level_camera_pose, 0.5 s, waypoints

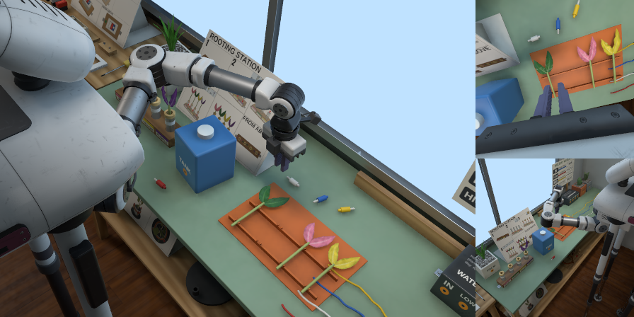R 171 932 873, 7 100 5, 63 0 -78, 14. Base. Camera 1156, 4 72 69, 100 -6 0
R543733468507600505563500422014 B500500500

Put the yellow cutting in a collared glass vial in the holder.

R572755436469591472566499425014
